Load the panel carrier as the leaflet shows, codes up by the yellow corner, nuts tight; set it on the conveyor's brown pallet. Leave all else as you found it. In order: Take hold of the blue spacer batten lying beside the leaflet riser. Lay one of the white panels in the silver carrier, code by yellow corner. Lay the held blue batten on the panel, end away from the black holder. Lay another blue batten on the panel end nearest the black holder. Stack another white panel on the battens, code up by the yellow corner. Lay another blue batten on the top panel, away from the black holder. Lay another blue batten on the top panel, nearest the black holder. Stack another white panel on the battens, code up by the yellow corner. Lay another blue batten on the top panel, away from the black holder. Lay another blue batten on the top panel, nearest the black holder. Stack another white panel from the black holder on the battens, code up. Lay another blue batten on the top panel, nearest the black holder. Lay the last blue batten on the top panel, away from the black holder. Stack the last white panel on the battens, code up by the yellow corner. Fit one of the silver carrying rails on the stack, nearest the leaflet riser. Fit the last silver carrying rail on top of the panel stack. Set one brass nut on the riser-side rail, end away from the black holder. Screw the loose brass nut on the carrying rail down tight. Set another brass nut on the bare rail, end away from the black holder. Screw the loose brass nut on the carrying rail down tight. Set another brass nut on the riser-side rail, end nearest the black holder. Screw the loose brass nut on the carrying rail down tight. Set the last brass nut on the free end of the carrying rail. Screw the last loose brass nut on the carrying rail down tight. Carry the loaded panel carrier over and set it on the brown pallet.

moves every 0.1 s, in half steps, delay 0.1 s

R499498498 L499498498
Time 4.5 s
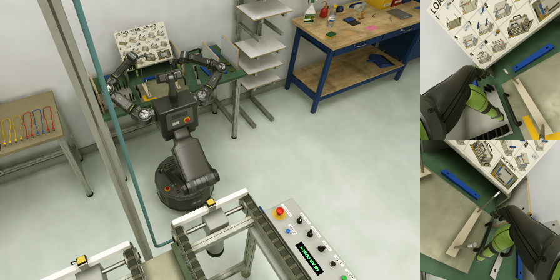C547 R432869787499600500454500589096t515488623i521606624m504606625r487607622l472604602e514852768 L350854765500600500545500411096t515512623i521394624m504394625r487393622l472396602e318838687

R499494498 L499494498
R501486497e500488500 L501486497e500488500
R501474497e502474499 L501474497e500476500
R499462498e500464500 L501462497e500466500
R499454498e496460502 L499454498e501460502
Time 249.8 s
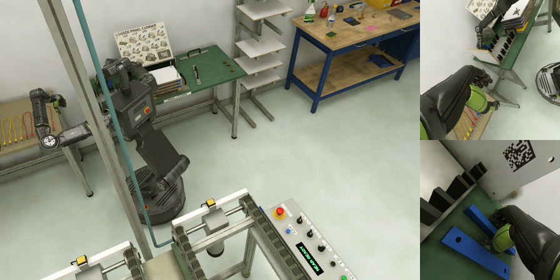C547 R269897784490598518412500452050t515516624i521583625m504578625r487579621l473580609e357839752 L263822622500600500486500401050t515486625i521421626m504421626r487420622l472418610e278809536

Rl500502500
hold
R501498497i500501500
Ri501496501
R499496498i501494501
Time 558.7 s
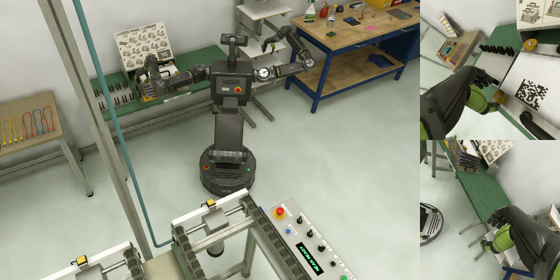C547 R605821776500600501413500550046t515516624i521578625m504578625r487578622l472580609e665809713 L366859742500600500599500489049t513488624i521424625m504423625r487423621l473421609e414817666

L481500523t503494500
L489498531t505494500
L499498535
L513498536t508499501
L525500529t508503501
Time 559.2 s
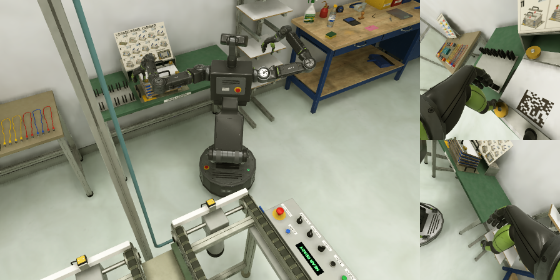C547 R604821775500600501413500550046t515516624i521578625m504578625r487578622l472580609e665809713 L361859747500600500599500488038t512476623i521424625m504423625r487423621l473421609e410816672

L534500519t507507501
L536500503t504509501
L533498491t500510501
L522498480t497504500
L513498475t495502500
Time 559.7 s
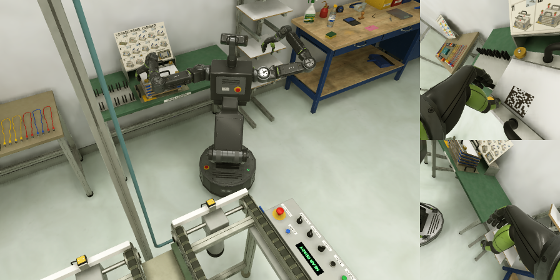C547 R605822776500600500413500550046t515516624i521578625m504578625r487578622l472580609e665809713 L369859749500600500599500488045t520483625i521424625m504423625r487423621l473421609e411815670

L516500481t495500500
L524500490t495499500
L519498499t497498500e503508497
Lt500499500e499508503
Lt501499500
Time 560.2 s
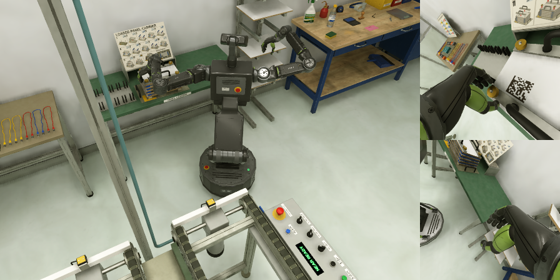C547 R605822776500600500413500550046t515516624i521578625m504578625r487578622l472580609e665810713 L373859746500600500599500489045t514484624i521424625m504423625r487423621l473421609e413817667

L501498502
Lt500496500i500503500m500504500r500503500l500504500
L502500504t500495500i500504500m500505500r500505500l500506500
L503498507t500495500i500504500m500505500l500506500
Lt500495500i500504500m500505500r500504500l500505500
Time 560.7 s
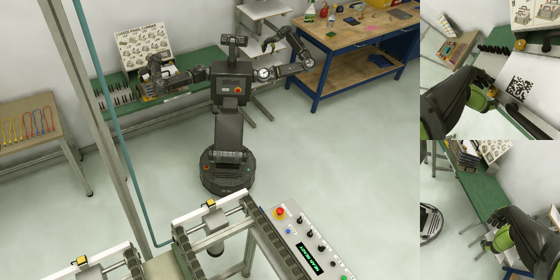C547 R604821776500600500413500550046t515516624i521578625m504578625r487578622l472580609e665809713 L373859746500600500599500489038t515480624i521427625m504427625r487427621l473426609e413816668

Lt500496500i500504500m500505500r500504500l500505500
Lt500496500i500504500m500505500r500504500l500505500
Lt500495500i500504500m500505500r500504500l500505500
Lt500495500i500504500m500501500r500504500l500505500
Lt500495500i500504500r500504500l500505500
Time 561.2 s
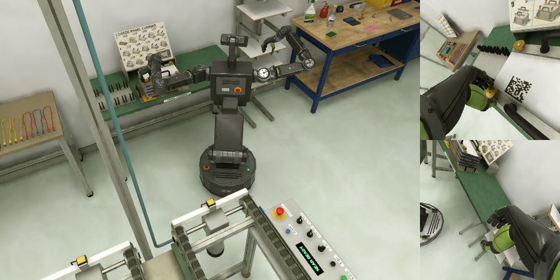C547 R604821776500600500413500550046t515516624i521578625m504578625r487578622l472580609e665809713 L373859746500600500599500489025t515473625i521432625m504433626r487433621l473434609e413816668

L503500501500502500500t500494499i500502500m501503499r500505500l500502500
L501500502500536500500t502478492i499510497m501508497
L501500502500578500500t503468486i499516494m501511496
L500498500501568502500t503469487e530504462
L498498501503532501500t503467486i499517494m501512496
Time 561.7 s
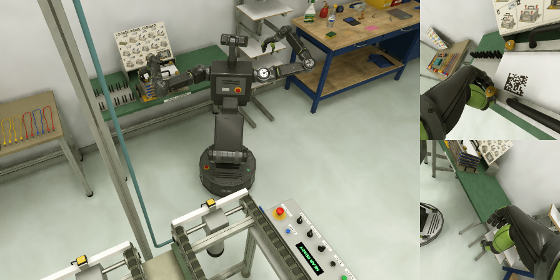C547 R605821776500600500413500550046t515516624i521578625m504578625r487578622l472580609e665809713 L374859746500600500589500455020t517470624i521434625m504434625r487438621l472437609e418817661

Lt502465483i499520493m501513495
L498498505500500500500t502461480i499522492m501514495
Lt502460479
L499498503500524500500m501514494e510488492
L501498502500560500500
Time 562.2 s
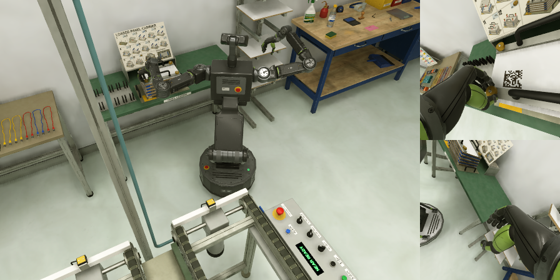C547 R605821776500600501413500550046t515516624i521578625m504578625r487578622l472580609e665809713 L374859746500600500585500447019t517469624i522436625m504434625r487439621l472437609e419816660

L501498502500572500500
L499498503502546499500
hold
hold
hold
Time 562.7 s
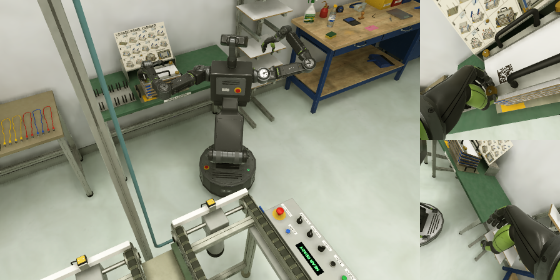C547 R604821775500600501413500550046t515516624i521578625m504578625r487578622l472580609e665810714 L374859746500600501558500419019t518468624i522435625m504434625r487439621l472437609e421819658

L500498504498538501500t501462480m501515494e492524508
L501498502498574501500e482568520
L501498502502568499500e479572528
L502498504502536499500
hold
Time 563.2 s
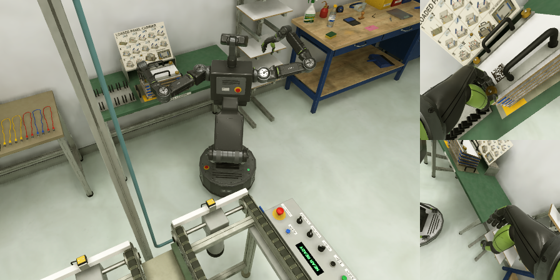C547 R604822776500600500413500550046t515516624i521578625m504578625r487578622l472580609e665809713 L374859745500600501522501402018t519468623i522436625m503434625r487439621l472437609e418830662

L502498506498502501500t498463481
hold
L502498504498526501500
L501498502497570499500
L501498502500576500500t497463481m502515494
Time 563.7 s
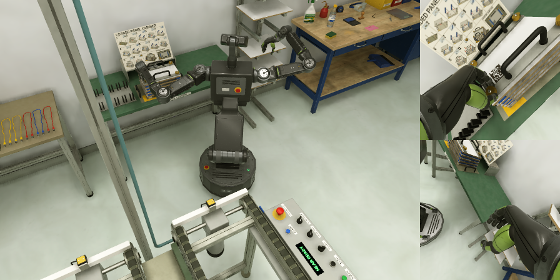C547 R605821775500600501413500550046t515516624i521578625m504578625r487578622l472580609e665809713 L374859745500600500506500400017t519467623i522436625m503434625r487439621l472437609e415831665

L502498504500542500500
hold
Lt494464481
hold
L502498504498528501500
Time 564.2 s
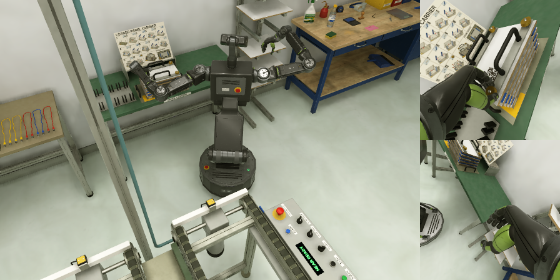C547 R604821776500600501413500550046t515516624i521578625m504578625r487578622l472580609e665809713 L374859745500600501479501402017t520467623i522436625m504435625r487439621l472437609e413831668

L501498502498572501500
L502498504500578500500
L502498504499544498500
Lt492464481
hold
